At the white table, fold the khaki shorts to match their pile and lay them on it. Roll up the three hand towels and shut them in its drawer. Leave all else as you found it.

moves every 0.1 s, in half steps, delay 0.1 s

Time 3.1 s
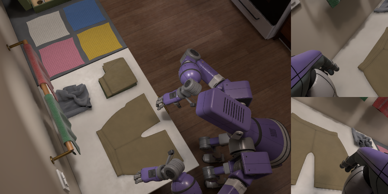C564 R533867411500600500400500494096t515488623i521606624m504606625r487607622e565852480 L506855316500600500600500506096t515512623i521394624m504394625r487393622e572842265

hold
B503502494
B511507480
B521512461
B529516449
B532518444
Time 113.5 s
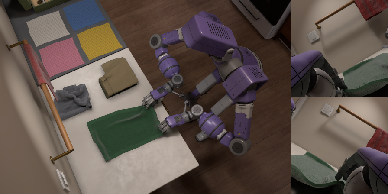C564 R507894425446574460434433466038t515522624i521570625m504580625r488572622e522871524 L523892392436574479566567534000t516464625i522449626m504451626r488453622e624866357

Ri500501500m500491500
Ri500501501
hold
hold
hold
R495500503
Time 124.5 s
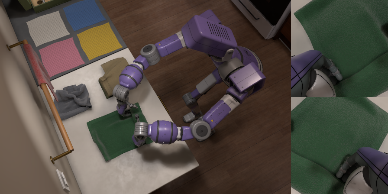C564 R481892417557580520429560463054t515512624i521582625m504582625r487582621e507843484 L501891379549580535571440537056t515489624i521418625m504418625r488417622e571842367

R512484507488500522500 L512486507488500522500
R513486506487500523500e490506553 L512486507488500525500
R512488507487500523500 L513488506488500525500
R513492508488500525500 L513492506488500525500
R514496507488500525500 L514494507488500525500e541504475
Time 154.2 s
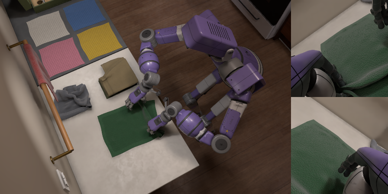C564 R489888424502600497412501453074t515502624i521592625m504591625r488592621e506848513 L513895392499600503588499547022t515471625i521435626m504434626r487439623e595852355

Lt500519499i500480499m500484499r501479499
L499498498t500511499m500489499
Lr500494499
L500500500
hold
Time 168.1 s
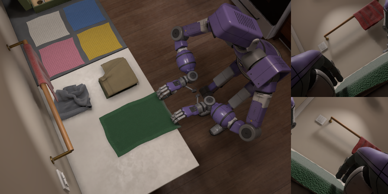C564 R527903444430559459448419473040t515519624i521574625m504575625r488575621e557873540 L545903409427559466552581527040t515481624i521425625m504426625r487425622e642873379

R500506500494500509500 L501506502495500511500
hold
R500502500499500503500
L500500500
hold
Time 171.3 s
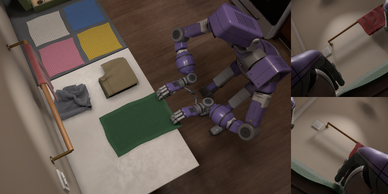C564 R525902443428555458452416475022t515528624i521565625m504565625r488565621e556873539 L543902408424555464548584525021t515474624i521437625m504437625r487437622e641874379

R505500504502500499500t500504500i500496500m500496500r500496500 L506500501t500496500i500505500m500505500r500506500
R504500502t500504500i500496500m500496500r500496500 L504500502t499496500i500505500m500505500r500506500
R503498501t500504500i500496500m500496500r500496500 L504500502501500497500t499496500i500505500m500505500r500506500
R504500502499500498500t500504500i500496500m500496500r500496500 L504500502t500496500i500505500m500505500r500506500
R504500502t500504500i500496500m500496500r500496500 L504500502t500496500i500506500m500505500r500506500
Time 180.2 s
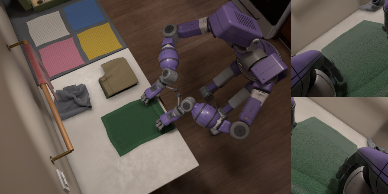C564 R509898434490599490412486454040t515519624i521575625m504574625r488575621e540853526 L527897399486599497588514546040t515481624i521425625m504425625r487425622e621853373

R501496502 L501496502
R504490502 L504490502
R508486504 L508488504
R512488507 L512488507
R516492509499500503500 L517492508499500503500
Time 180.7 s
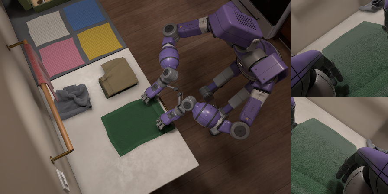C564 R510895435489599490412486454040t515519624i521575625m504574625r488575621e540852527 L528895400486599497588514546040t515481624i521425625m504425625r487425622e621853372

R519498511498500504500 L521496510498500504500
R525502512496500505500 L523500513496500505500
R527502515496500508500 L526502514496500508500
R526502514495500511500 L526504514495500511500
R523502513493500512500 L523504513493500512500
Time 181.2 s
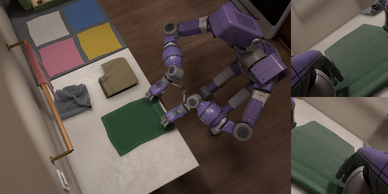C564 R516895438483598487413479455040t515519624i521575625m504574625r488575621e542855532 L534895403479598493587521545040t515481624i521425625m504425625r487425622e626855371

R518504509494500513500e506508516 L518502509493500512500
R514504507493500514500e506508513 L514502507493500514500
R512506507489500519500e512516514 L512506507489500519500
R511510505487500523500 L511510505487500523500
R511514505486500526500 L511514505486500526500e523522506
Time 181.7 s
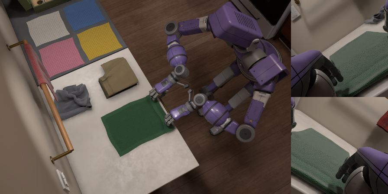C564 R520896440465591477419458458040t515519624i521575625m504574625r488575621e544859536 L538896405462591484581541542040t515481624i521425625m504425625r487425622e632860371

R508514504487500528500 L508514504486500529500e522522507
R507516503488500525500 L505516504488500525500
R505518504489500519500 L505518504489500519500
R504520502491500516500 L504520502493500514500
R501522502495500511500 L503522501495500511500
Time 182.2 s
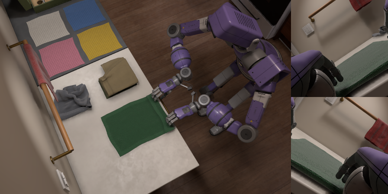C564 R521900440449581470428441463040t515519624i521575625m504574625r488575621e549865539 L539900406446581476572559538040t515481624i521425625m504425625r487425622e637866374

R502520499 L501520502
R502516499499500503500 L501518502499500503500
R500514500498500501500 L500514500
R500512500 L500512500498500501500
hold
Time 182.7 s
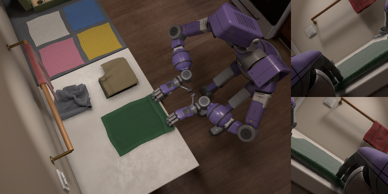C564 R521904440447579468430439464041t515519624i521575625m504575625r488575621e551868539 L539904406444579475570562537040t515481624i521425625m504425625r487425622e638868375

hold
Ri500499500 Lm500501500
Li500501500
Lm500502500
R504502502498500504500 L503502501499500503500
R508504504496500508500 L507504503497500507500
R509506506493500512500i500498500e507508503 L511506505493500512500
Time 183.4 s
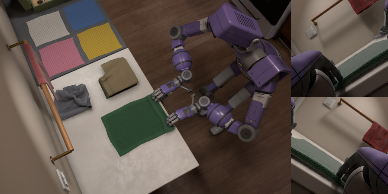C564 R521904441445577467432436465041t515519624i521575625m504575625r488575621e552869539 L539904406442577474568564536040t515481624i521426625m504425625r487425622e638869376

R513508508493500514500m501499500e509510503 L514506507491500516500
R516508509492500517500e514514503 L517508508491500518500m500502500
R517508508491500518500m500498500 L518508509491500518500
R517508508489500519500 L517508510491500518500i499501500m500502500
R517508508489500519500 L516508509489500519500
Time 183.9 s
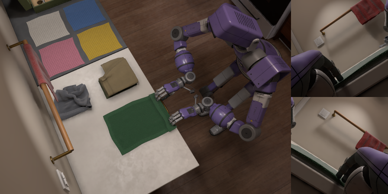C564 R525905443434564461443423470040t515519624i521574626m504575625r488575621e556873540 L543905408431564468557577530040t515481624i521425625m504425626r487425622e642873378

R516508509492500517500 L514508507491500518500e502512511
R512506507493500514500 L512506507493500514500i500501500m500502499
R508504504495500511500m500498500 L508504504495500511500
R507504503497500507500 L507504503497500507500
Ri500499499 L504502502
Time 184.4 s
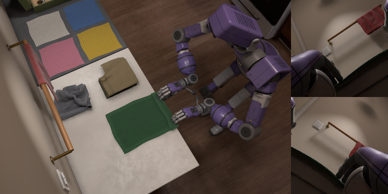C564 R528906444427553458453415475040t515519624i521574626m504574626r488575621e559876540 L546906409423553464547585525040t515481624i521426625m504426625r487425622e643876381

R500502500498500501500
R500500500 Li501501500
hold
Rt500502500i500498500m500496499r500498500 Lt500498500i500503500m500503500r500503500
R497498499t500504501i500497501m500494500r500496500 L499498498t500496500i500506500m500505500r500506500
R497496499 L497496499t500496500
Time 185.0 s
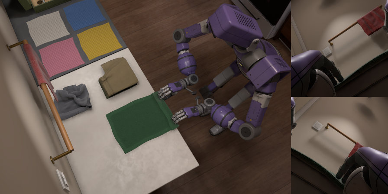C564 R528906444426553457453415475038t515520624i521573625m504573625r488574621e559876540 L546906409423553464547585525038t515480624i521427626m504427625r487426622e643876381

R497494499t500504500i500496500m500495500r500496500 L497496499t500496500i500506500m500505500r500506500
R497494499t500506500i500495500m500494500r500496500 L497496499t499496500i500506500m500505500r500506500
R496496498t500506500i500495500m500494500r500496500 L498494497i500506500m500505500r500506500
R498496497t500505500i500495500m500494499r500496500 L498494497t500496500i500507499m500506499r500506500
R499494498t500505500i500495500m500493499r500496500 L497496499t500496500i500507499m500506499r500506499
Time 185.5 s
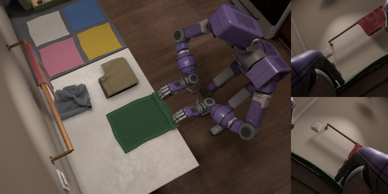C564 R527905444426553457453415475023t515528625i521566625m504565626r488567621e558875540 L545905409423553464547585525025t515474624i521435626m504433626r487435622e643875380

R497494499t500505500i500495500m500493499r500496500 L497496499t500496500i500507500m500505500r500507499
R497494499t500505500i500495500m500494500r500496500 L497494499t500496500i500505500m500505500r500506500
R499494498t500505500i500495500m500494500r500496500 L498494497t500496500i500506500m500505500r500505500
R497494499t500506500i500495500m500494500r500496500 L498494497t500496500i500507499m500505500r500505500
R497494499t499506500i500494500m500493499r500496500 L497494499t500496500i500507500m500505500r500506500
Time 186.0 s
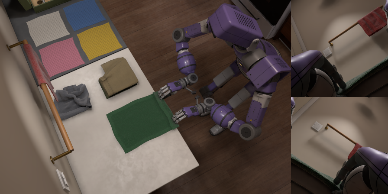C564 R527903443426553457453415475009t516534625i521559626m504558626r488561621e558875540 L545903409423553464547585525011t515468624i521443626m504441625r487444622e643875380

Rt499507499i500494500m500493499r500496500 L497496499t500496500i500506499m500505500r500506500
R499498498t499507499i500493499m500493499r500496500 Lt500495500i500507499m500505500r500506500
R499498498t500509499i500493499m500493499r500496500 L499498498t500494500m500506500r501505499
R497498499t500504499i500492498m500493498r500496500 L500496500t500493499m500506499
R497498499t500508498i499495499m501495498r500494500 Lt500497499m500507499
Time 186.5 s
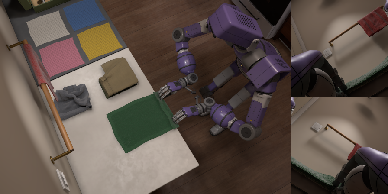C564 R526902443426553457453415475001t516537626i522553626m503552627r488554621e558874540 L545902409423553464547585525004t515466626i522449626m504446627r488452622e643874379

R497498499t500516495i499491497m501493497r500493500 L499498498t500491498i499504499m500504498r500501500
Rt501523492i498489495m501492496 Lt501484495i498508497m501505497
R500500500t501525491i499487495 Lt502477493i498511496m501506496
R500500500 Lt502477492i498512495m501508496
hold
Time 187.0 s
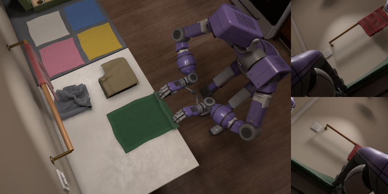C564 R526902443426553457453415475000t516538626i522553626m504551627r488548621e558874540 L545901408423553464547585525002t515465625i521449626m504447626r488453622e643874379

Rm501492496
R500500500501500497500e493494497 Li500513495
R497498499503500493500m501491496 L497498499501500494500
R496496498507500488500 L496496498505500489500
R496494498509500484500 L496492498509500484500
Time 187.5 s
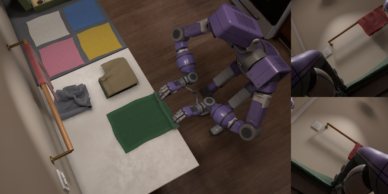C564 R526901443430559459448419473000t516538626i523552626m504550627r488547621e556873540 L544901408426558465552581527001t515465625i521449626m504448626r488453622e643873379

R494492499511500481500t501524492 L496490498511500481500
R493490497512500478500 L493490497513500477500e490478485
R494490494512500475500 L492490496512500475500e486476483
R492490496513500477500t500524491i496486494 L493490497512500475500
R493490497515500476500 L493490497514500474500
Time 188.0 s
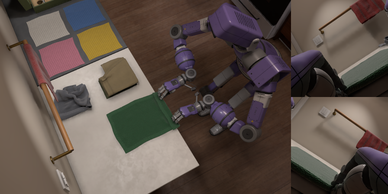C564 R525900443443574466434433465000t516539626i523553627m504550627r488547621e553869541 L543899408439574472566567534001t515465625i521449626m504448626r488453622e640869375

R493488497514500474500i497485494 L492488496514500474500
R492490496512500475500 L492492496512500475500
R492492496512500475500e478474488 L492492496512500475500
R492494496515500476500e478472486 L492492496513500477500
R491492497514500474500e480474485 L492492496515500476500
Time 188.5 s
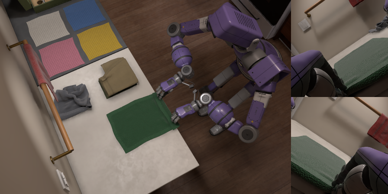C564 R524898442462589476421455458000t516539626i522553627m503550627r488547621e547862539 L542897407458589482579545541001t515465625i521450626m504448626r488453622e636863372

R489492495512500475500e483478485 L492494496514500474500
R489494495514500474500e482478483 L489494495514500474500
R489492495514500474500e482476481 L488492493512500475500
R491494494514500474500e484478480 L489494495512500475500
R491494494513500477500e486480478 L489494495514500474500
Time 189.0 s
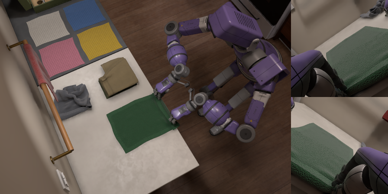C564 R522896441484598488413480454000t516539626i522553626m504550627r488547621e543856534 L540896406480598493587520545001t515465625i521450626m504448626r488453622e629857371

R489496495513500477500e487480477 L489496495514500474500
R488496493512500475500 L488494493514500474500
R488498493512500475500 L490498492513500477500
R489498495514500474500 L489498495513500477500
R488498493514500474500 L488500493512500475500
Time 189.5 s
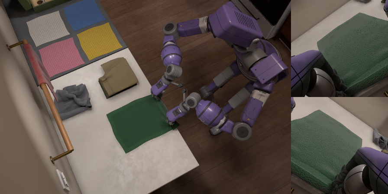C564 R520895440507600500412506454000t516538626i522553626m504549627r488547621e540852528 L538895405504600506589494546001t515465626i521450626m504448626r488453622e622853372

R487500494513500477500 L488500493512500475500
R488502493513500477500 L488502493513500477500
R488502493513500477500 L488502493512500475500e467482512
R488502493513500477500 L488502493512500475500
R487504494512500475500 L487502492512500475500
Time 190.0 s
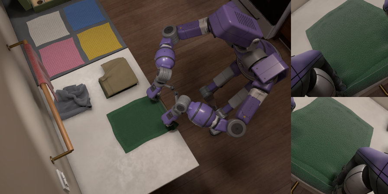C564 R518896439530595512416532456000t516538626i522553626m504549627r488547621e538849518 L536896404527595518584468544001t515465626i521450626m504449626r488453622e613849376

R487504494512500475500 L487504494515500476500
R487504494513500477500 L487504494513500477500
R486504493513500477500 L487506492512500475500
R487506492513500477500 L487506492510500476500
R488506493513500479500 L488506493510500479500
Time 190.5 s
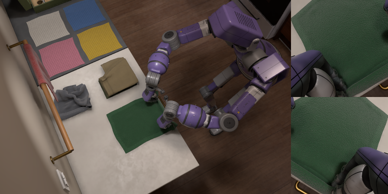C564 R515896437551583523427556461000t516538626i522552626m504549626r488547621e538846505 L533896403548583529574444538001t515466626i521450626m504449626r488453622e602846383

R491504497509500484500 L492504496509500484500
R494504499505500489500 L496502498505500489500
R497502499503500493500 L497502499503500493500
R499500498 L497502499502500496500
Rt501525491
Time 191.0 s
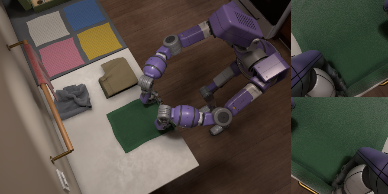C564 R514897437558577527432564464000t516538626i522552626m504549626r488547621e540844498 L532897402556576533568435535001t515466626i521450625m504449626r488453622e597844388

hold
hold
R497502499502502499500 L498500497
R494502499 L495500496
R492500496501500497500 L492500496501500497500
R489502495 L491502494
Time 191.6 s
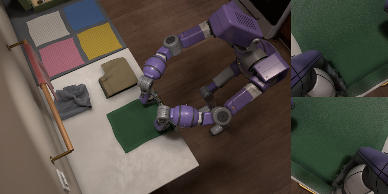C564 R513897436560576527433565465000t516538626i522552626m504549626r488547621e540843496 L531897402556576533567435535001t515466626i521450625m504449626r488453622e596843390

R488502493502500499500 L489502495501500497500
R488502493502500499500 L488502493
R487502494502500499500 L487502494502500499500
R488502493 L488502493502500499500
R492502496502500499500
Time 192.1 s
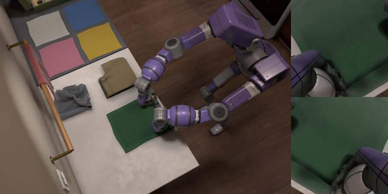C564 R510897435561575528434567466000t516538626i522552626m504549626r488547621e542840490 L528897400557574534566433534001t515466626i521450625m504449626r488453622e591841395

hold
hold
hold
R498498501492500513500t501524491i498486495 L497500499493500512500
R497498499486500526500t500514495i498494498m500500498r499506501 L496498498485500524500t501486495i500503499m500499499r499493501
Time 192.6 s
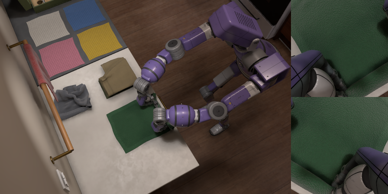C564 R509898434558577526432564464000t516538626i522552626m504549626r488547621e541841492 L527897400555577533568436535001t515466626i521450626m504449626r488453622e593841393

R498496501484500530500t499496498i499510500m500516501r499514501e479518577 L499496498484500530500t501502498i500487501m500487500r499486501
R499496498484500530500t499483498i500520500m500526501r499523501 L499496498485500532500t500514499i500477500m500479500r499478500
R499496498484500530500t499479498i499521498m501521499r500518500 L499498498484498530500t500518500i500479500m500483499r500483500e544512458
R499496498482500531500m501512498r501510499 L497496499484500530500t500514500i500485498m500488499r501491499
R497494499482500531500t500493500r501507499 L497494499485500532500i500495499r501492499
